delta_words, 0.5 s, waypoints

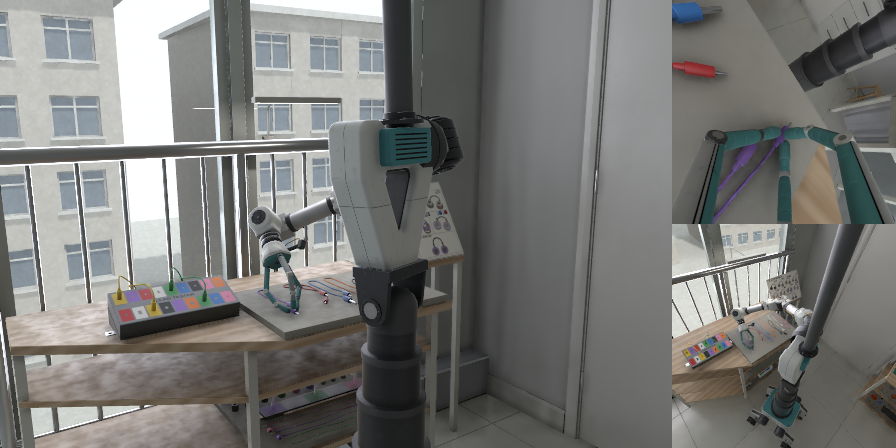R -123 495 1447, 32 69 -66, -63 -37 -69, 8, tips 0 -12 199, 6 3 198, -10 7 199. Base. Camera 533, 0 18 98, 100 1 0

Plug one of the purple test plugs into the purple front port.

R left 27 up 19 near 8 ccw 32 close 8t500504499i498499499m504494498 B500500500
